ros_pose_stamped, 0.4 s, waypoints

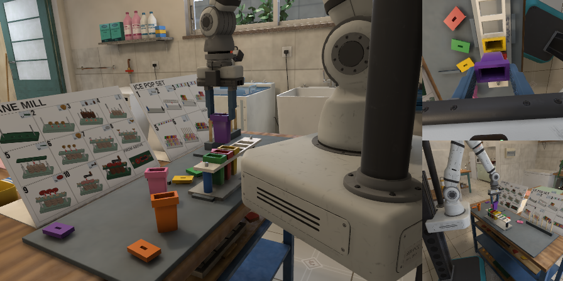R 398 82 1018, 0 1 -100, -89 -46 0, 51. Base. Camera -287 516 1171, 83 -49 -26, -52 -86 -5
pose: {position: {x: 0.3981, y: 0.0821, z: 1.0184}, orientation: {x: -0.854, y: 0.520, z: 0.000, w: 0.003}}
gripper: {position: 0.0510}
base: {forward: 0.0000, left: 0.0000, turn_left: 0.000}

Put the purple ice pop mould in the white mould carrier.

pose: {position: {x: 0.4191, y: 0.0288, z: 1.0039}, orientation: {x: -0.858, y: 0.513, z: -0.003, w: 0.003}}
gripper: {position: 0.0420}
